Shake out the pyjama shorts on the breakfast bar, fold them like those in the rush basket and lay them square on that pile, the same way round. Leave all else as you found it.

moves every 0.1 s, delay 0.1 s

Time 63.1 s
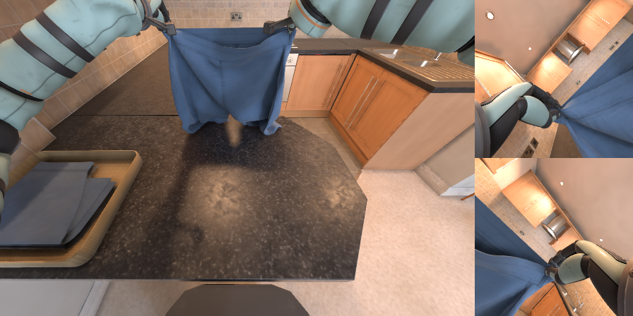C547 R536523386509575566510433574000t516539602i519546606m506543604e587510291 L451523385500575566500566425000t511460601i519453605m503455603e400537293 E500539

R501529469490502502500 L499529469490500501500
R501527469490502502500 L499527469490500501500
R501525471490502502500 L500525471490500500500
R502524473491502501500 L500524473491500500500
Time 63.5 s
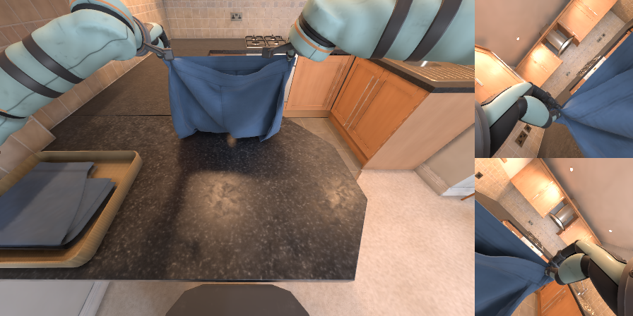C547 R536536374508583555514445582000t516539602i519547606m506543604e592510288 L452536373500583555500555417000t511460601i519453605m503454603e394539289 E500539

R501523475491502501500 L499523475491500500500
R501521476492502501500 L499521476492499500500
R501519477493501501500 L499519477492499500500
R501518478493501502500 L500518478493500500500
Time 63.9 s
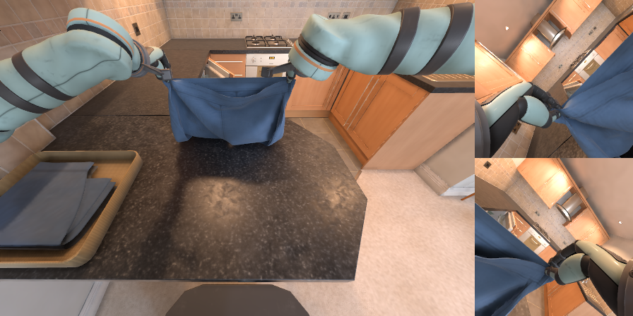C547 R536546363508589545516454587000t516539602i519547606m506543604e595510287 L451546363500589545501545411000t511460601i519453605m503454604e390540285 E500539

R502517479493501502500 L500517479494500501500
R502516479493501501500 L499516480493500501500
R501515480494501501500 L499515480493500500500
R501513482495502501500 L499514482494500500500
